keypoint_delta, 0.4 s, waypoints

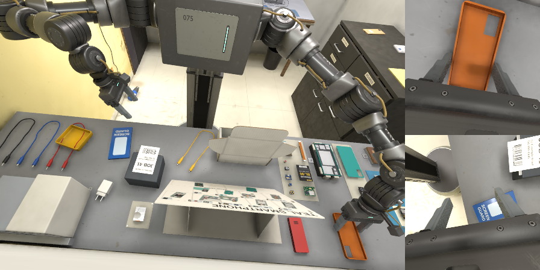R -236 550 482, 38 92 -2, -6 0 -100, 80. L 595 718 89, -2 92 -38, -100 1 7, 75. Base. Camera 1584, 6 83 55, 100 -7 0

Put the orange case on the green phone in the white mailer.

L500491501505501499496501500 B500500500
